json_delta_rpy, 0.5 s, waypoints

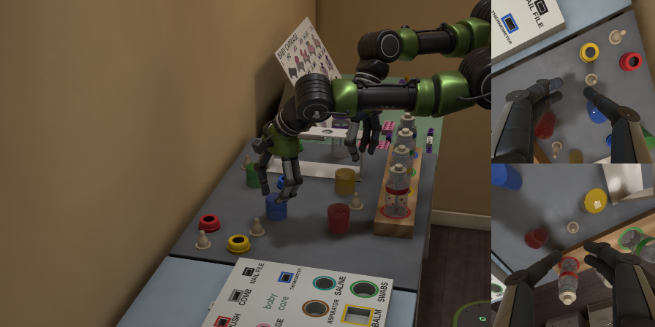R 483 213 151, -1 0 -100, -34 -94 0, 32, tips 0 -25 145, 12 24 146, -12 24 146. L 638 398 123, 11 19 -98, 87 -50 0, 30, tips 0 24 145, 12 -23 146, -12 -23 146. Base. Camera 280 1614 831, 29 -85 -45, -95 -30 -5

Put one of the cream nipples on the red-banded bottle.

{"right": {"position": {"x": 12.8, "y": -9.5, "z": -81.2}, "rotation": {"roll": -0.2, "pitch": -0.6, "yaw": -3.8}, "thumb": {"thumb_x": 0.0, "thumb_y": 0.0, "thumb_z": -0.2}, "index": {"index_x": 0.0, "index_y": 0.1, "index_z": 0.2}, "middle": {"middle_x": 0.0, "middle_y": 0.1, "middle_z": 0.1}}, "left": {"position": {"x": 51.9, "y": -30.7, "z": -53.4}, "rotation": {"roll": 2.6, "pitch": -1.7, "yaw": -0.5}, "grip": 0.25, "thumb": {"thumb_x": 0.0, "thumb_y": -0.2, "thumb_z": 0.5}, "index": {"index_x": 0.0, "index_y": 0.0, "index_z": 0.4}, "middle": {"middle_x": 0.0, "middle_y": -0.7, "middle_z": 0.4}}, "base": {"forward": -0.6, "left": 0.2, "turn_left": 0.0}}
